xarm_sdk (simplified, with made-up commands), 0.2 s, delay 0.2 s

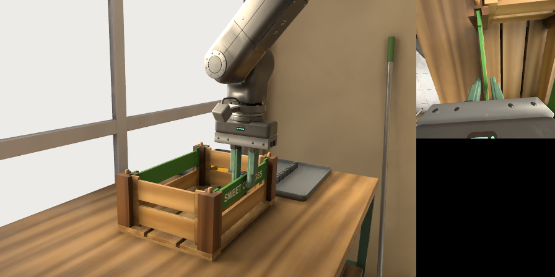R 497 161 98, 0 0 -100, 78 62 0, 21. Base. Camera -106 479 331, 91 -36 -22, -37 -93 2
arm.set_servo_cartesian([496.9, 160.8, 98.5, 179.9, 0.3, 128.5])
arm.set_gripper_position(161)
base.move(0.0, 0.0, 0.0)

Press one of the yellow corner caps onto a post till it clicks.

arm.set_servo_cartesian([497.4, 160.8, 117.5, 179.9, 0.3, 128.5])
base.move(-0.1, 0.2, 0.0)
